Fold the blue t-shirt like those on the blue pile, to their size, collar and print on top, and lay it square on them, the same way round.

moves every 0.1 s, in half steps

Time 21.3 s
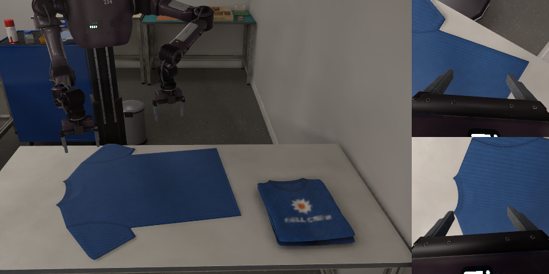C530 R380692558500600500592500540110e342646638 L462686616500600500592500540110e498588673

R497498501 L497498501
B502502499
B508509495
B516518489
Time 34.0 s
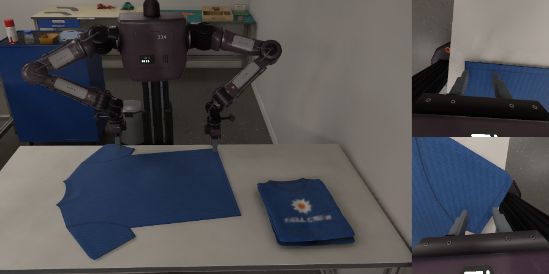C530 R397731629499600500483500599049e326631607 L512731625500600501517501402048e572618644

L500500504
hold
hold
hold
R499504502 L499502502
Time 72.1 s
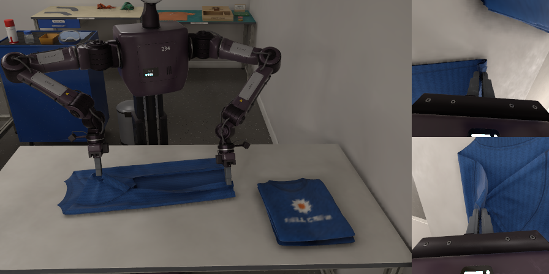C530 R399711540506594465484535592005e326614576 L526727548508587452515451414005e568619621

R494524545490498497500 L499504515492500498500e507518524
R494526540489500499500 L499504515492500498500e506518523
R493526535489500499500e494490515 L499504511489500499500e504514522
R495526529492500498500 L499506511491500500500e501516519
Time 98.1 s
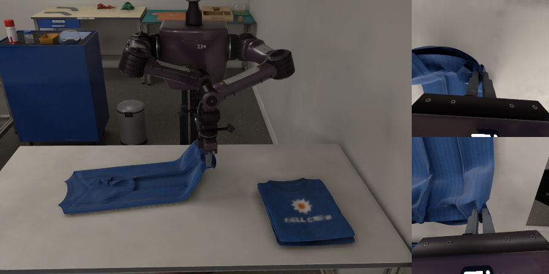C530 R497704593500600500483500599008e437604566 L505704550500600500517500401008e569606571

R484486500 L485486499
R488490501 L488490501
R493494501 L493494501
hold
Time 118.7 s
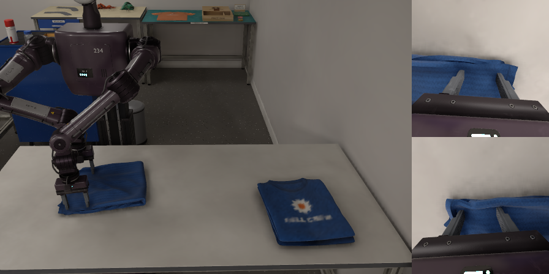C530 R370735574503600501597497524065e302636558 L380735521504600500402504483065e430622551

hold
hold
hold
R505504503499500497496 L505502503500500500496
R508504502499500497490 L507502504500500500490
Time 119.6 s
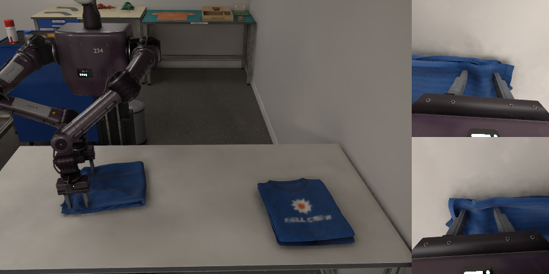C530 R372735574503600501597497524055e303637558 L381735521504600500402504483052e431621550

R509504505 L510502503
R510504503501500498490 L509502505501500498494
R510502503 L509502505
R507504504500502500490 L509504505500500500495
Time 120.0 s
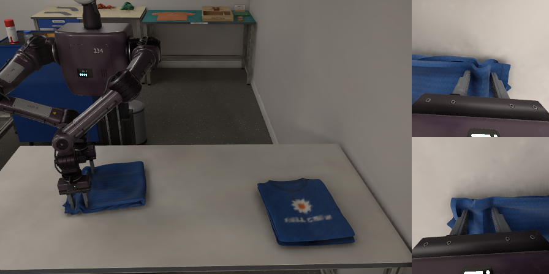C530 R373735574504600501597496524046e304637558 L382735521504600501402504483041e432621550

R507504504 L510504503
R509504505499500497493 L510502503501500498493
R509504505 L512504504
R507504504501500498494 L509504505500500500494
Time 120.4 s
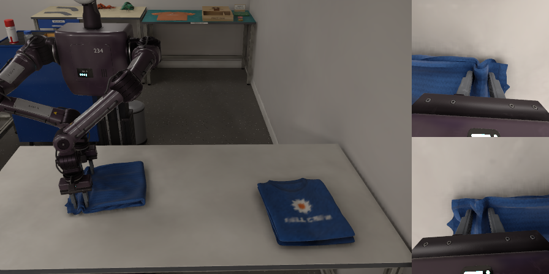C530 R374735574505600500597495524032e304638558 L383735521505600501402505483031e433621550

R510504503 L509504505500500500500
R510504503500500500493 L512504504501500498493
R509504505 L512504504
R509504505501500498494 L512504504500500500493
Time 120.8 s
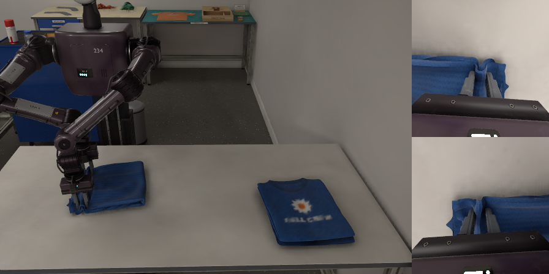C530 R375735575505600501597495524021e306638558 L385735522505600501402505483022e433621550

R509504505 L512504504
R507504504500500500493 L510504503501500498492
hold
R504504502501500498496 L505504503500500500493
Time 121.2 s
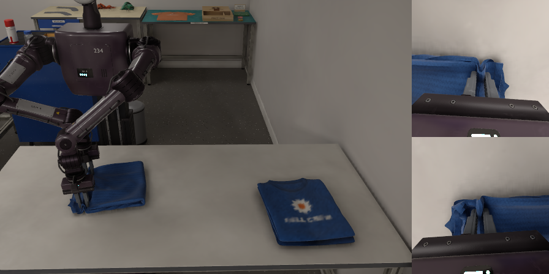C530 R376735575505600501597495524012e306638558 L386735522505600501402505483015e434620550

hold
L504504502499500497493
L504504502499500497493
L504504502500500500493
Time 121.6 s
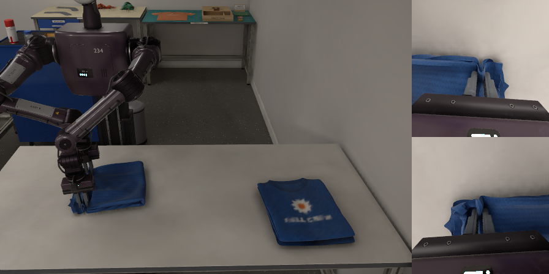C530 R377735575506600501597494524008e306638558 L386735522506600501402506483013e434620550

L504504502500500500500
hold
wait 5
R501502503
R501500503500502500504
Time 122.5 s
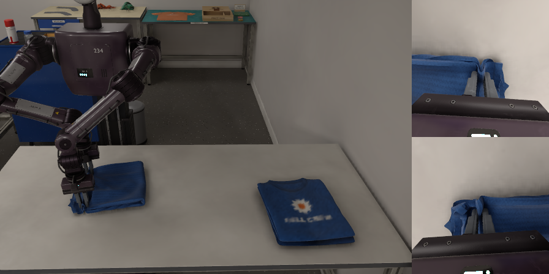C530 R377735575506600501597494524008e306638558 L386735522506600501402506483013e434620550

R499500502
R499496502500500500512
R499492502
R499490502500500500504
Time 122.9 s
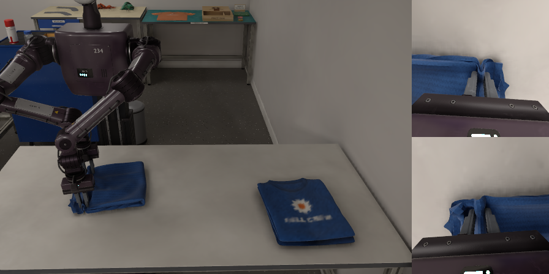C530 R376734575506600501597494524024e305638558 L386735522506600501402506483013e434620550

R497486501
R497482501500500500503e493484496
R499476502499500497500e493480496
R500474500499500497508
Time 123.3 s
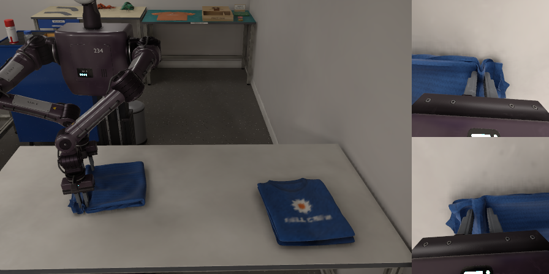C530 R375729575507600501597493524033e304635557 L386735522506600501402506483013e434620550

R498482499
R496490500500500500512
R495494502501500498500
R493496501501500498511
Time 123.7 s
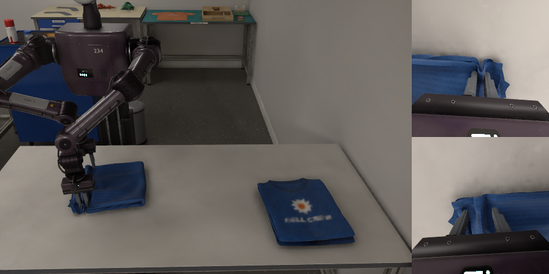C530 R374727575508600501597492524053e301633558 L386735522506600501402506483013e434620550

R489498499501500498500
R488500498501500498509
R487500500
R487498500499500497508
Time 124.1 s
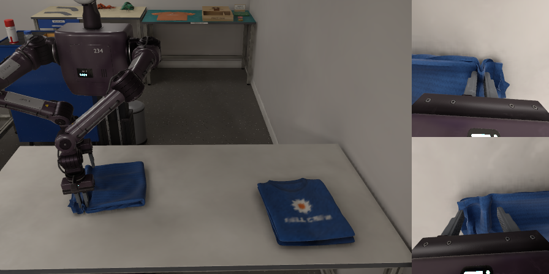C530 R371727574510600502597490524074e297633559 L386735522506600501402506483013e434620550

R488498498
R489500499
hold
R499500502
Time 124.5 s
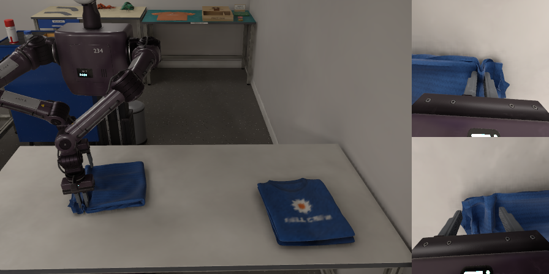C530 R369727573510599501597489524076e294632561 L386735522506600501402506483013e434620550

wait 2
R502500501
R502502501500500500503
R503504499
R501506498500500500506
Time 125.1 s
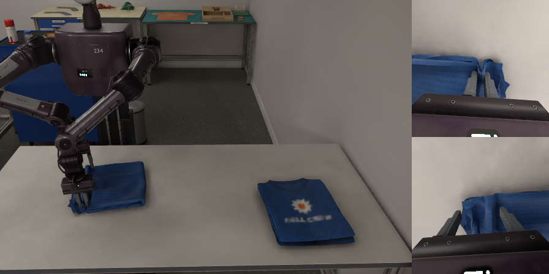C530 R369728573511599502597489524082e294632561 L386735522506600501402506483013e434620550

R503506499
R503508499500500500503
R502510501
R500510500
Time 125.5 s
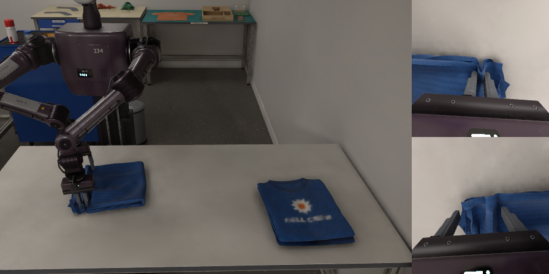C530 R369730573511599502596489524085e294633562 L386735522506600501402506483013e434620550

R500510500501500498500
R502512501
R502512501
R502512501
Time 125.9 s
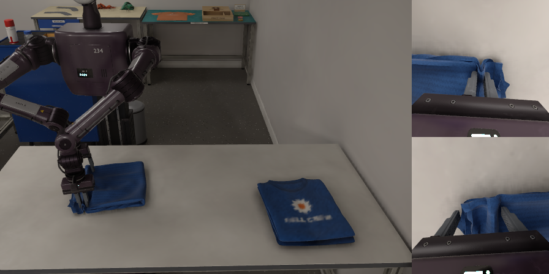C530 R369733573511599502596488524085e293634562 L386735522506600501402506483013e434620550

R502512501
R502510501
R502510501
R501508503
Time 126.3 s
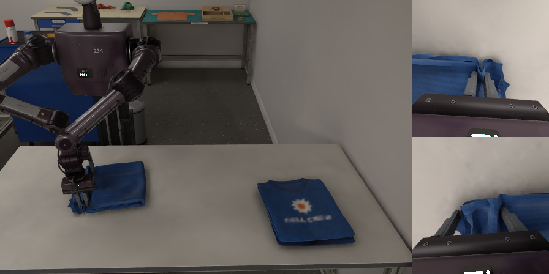C530 R369735573512599502596488524085e293636563 L386735522506600501402506483013e434620550

R501506503
R502506501
hold
hold
R504504502501500498496
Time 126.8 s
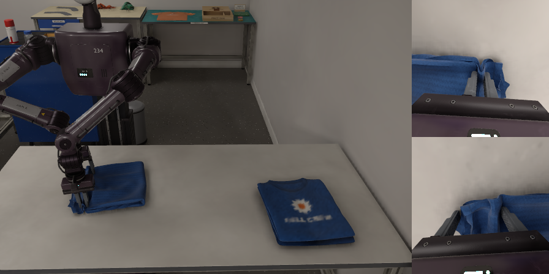C530 R369735573511599502596489524084e294636563 L386735522506600501402506483013e434620550

R507502504501500498490
R509502505
R510504503502500496490
R508502502
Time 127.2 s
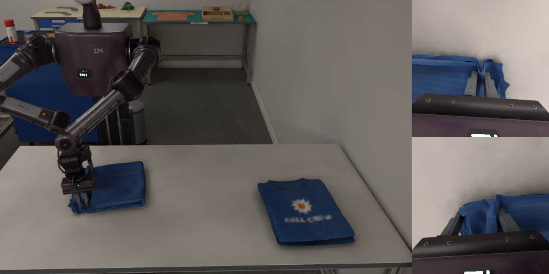C530 R370736573512599502596488524069e294637563 L386735522506600501402506483013e434620550

R507502504499500497496
R510502503500500496500
R507502504502500496494
R507502504502500496500e501496498
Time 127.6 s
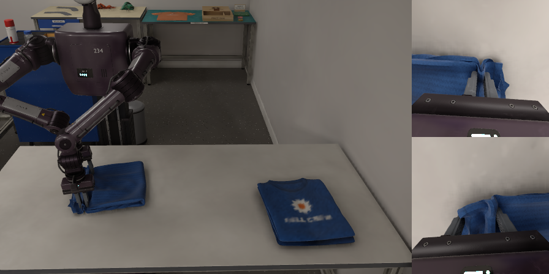C530 R371736573514599502596485524059e294637563 L386735522506600501402506483013e434620550

R509502505502500496494
R510502503500500496500
R510502503500500496495
R509502505
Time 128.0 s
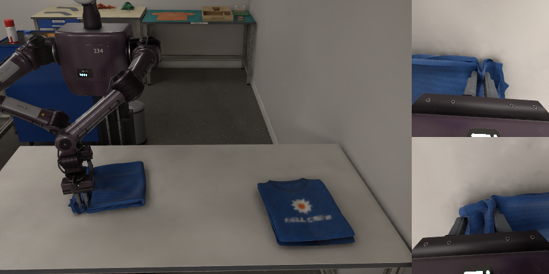C530 R373736574517599503596483524049e293637563 L386735522506600501402506483013e434620550

R507502504502500496494
R510502503501500494500
R508502502501500494494
R509502505501500494500
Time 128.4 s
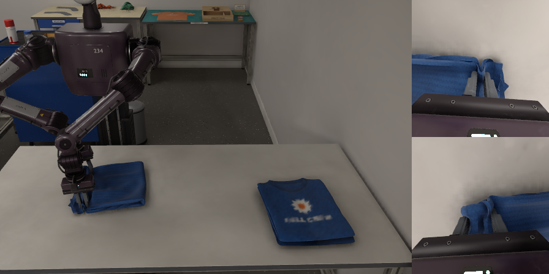C530 R374736574520598503595480524039e292637564 L386735522506600501402506483013e434620550

R509502505502500496494
R509502505
R510500503501500498493
R509500505
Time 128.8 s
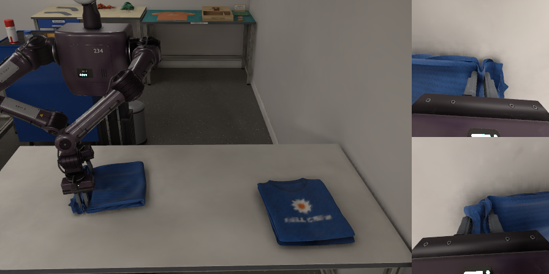C530 R375735574522597504595478524028e292637564 L386735522506600501402506483013e434620550

R507502504500500500494
R509502505
R509500505500500500493
R507500504
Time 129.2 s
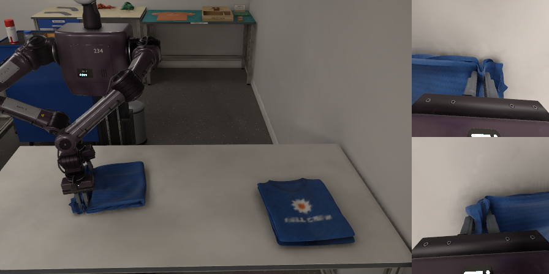C530 R377735574523597504594477524020e293638564 L386735522506600501402506483013e434620550

R507500504
hold
hold
R503502504500500500490
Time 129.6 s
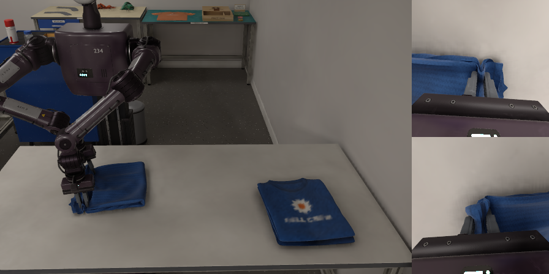C530 R377735575523597504594477524019e293638564 L386735522506600501402506483013e434620550

hold
R501502503502500501495
R501502503502500501492
hold
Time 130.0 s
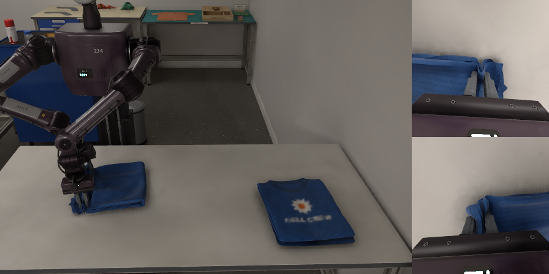C530 R377735575523597504594477523016e293638564 L386735522506600501402506483013e434620550

hold
hold
R501502503500500500493
R501502503499500502493
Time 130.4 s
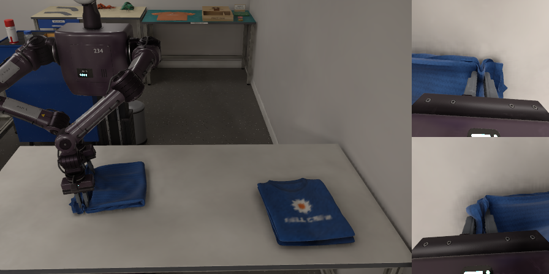C530 R377735575523597504594477523015e293638564 L386735522506600501402506483013e434620550

R501502503499500502493
hold
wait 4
R501500503 L504500502
R501490503e504486497 L504490502e497492501
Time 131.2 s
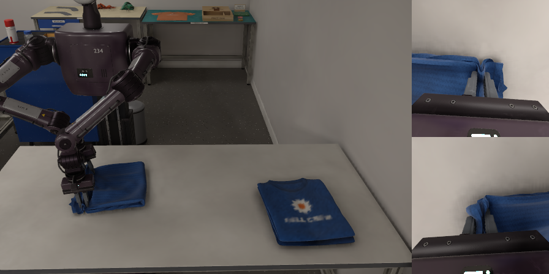C530 R377735575522597503595477523015e293638564 L386734522506600501402506483013e434620550

R501476503e504470497 L504476502e495478502
R503462504e503460499 L504462502e495466502
R503450504e500456500 L502452501e497458501
R503444504e498452499 L501444503e500454500
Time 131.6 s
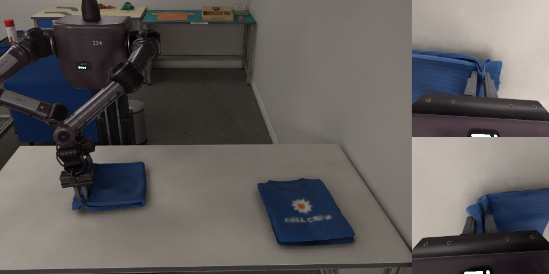C530 R377725575522597503595477524014e294630563 L386725522506600501402506483013e434612550

R501448503e499452497 L501448503e498454499
R502456501e501458498 L502456501e496460500
R502462501e500462500 L502460501e496464500
R502462501e500460500 L502460501e497464501
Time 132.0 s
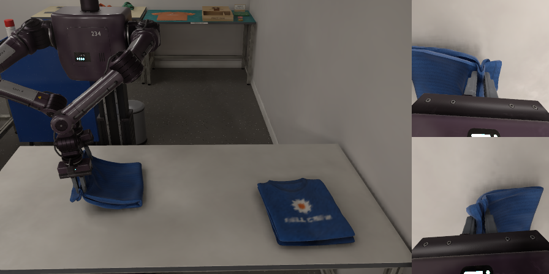C530 R377716575522597504595478524014e293620563 L386716522506600501402506483013e435602550

R501458503e500458500 L503458504e497462501
R501458503e500458500 L503458504e496462500
R501458503e500458500 L501458503e495462502
R501458503e501458498 L501456503e495462502
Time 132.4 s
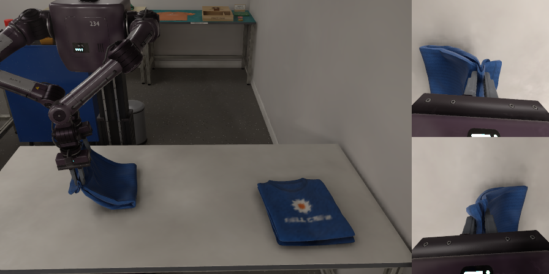C530 R377706575522597503595478524014e293611563 L386706522506600501402506483013e435593550

R501464503e501460498 L501462503e495466502
R502474501e503466499 L502474501e492474502
R502488501e502482501 L502486501
R503496504
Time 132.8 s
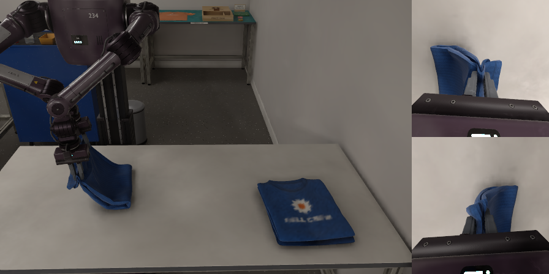C530 R377702575522597504595478523014e294604563 L386702522506600501402506483013e434587550

hold
hold
hold
L503498504
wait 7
R499494502 L504492502
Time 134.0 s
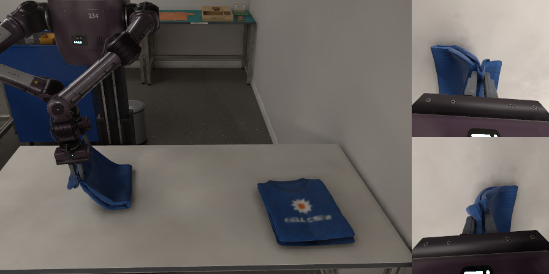C530 R377702575522597503595478523014e294604563 L386702522506600501402506483013e434587550

R499488502502500501500 L505488503
R499484502 L505484503
R501482503500498500500 L505482503
R502480501 L506480501501498503500
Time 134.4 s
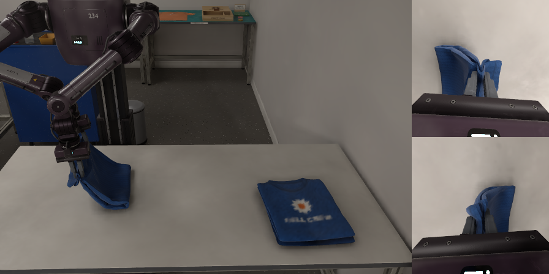C530 R377699575522597504594477524014e293603563 L387699522506600501402506483013e436585549

R502478501 L506478501
R502476501499498502500 L506476501499496502500
R500474500501496503500 L506474501
R501474498501496503500 L509472500499496502500
